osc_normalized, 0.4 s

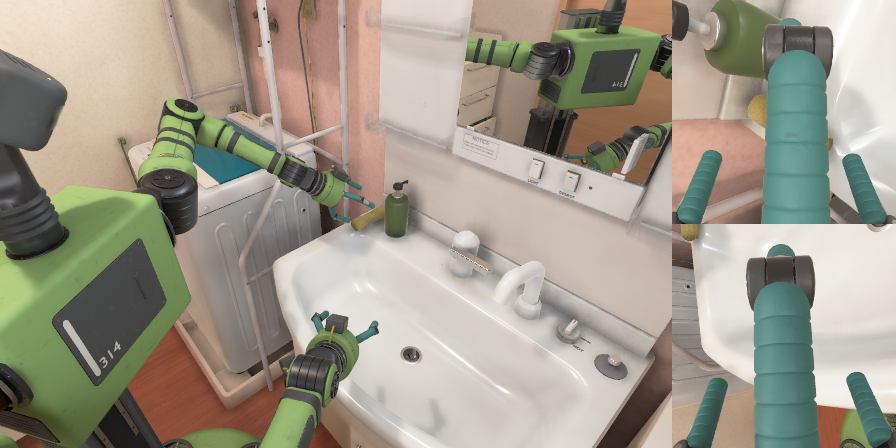R 386 224 90, 1 84 -54, 86 -29 -43, 102. L 321 636 120, 67 42 -62, 20 -90 -39, 102. Camera 526 -277 734, -24 77 -59, 96 27 -4

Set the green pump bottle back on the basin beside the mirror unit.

done
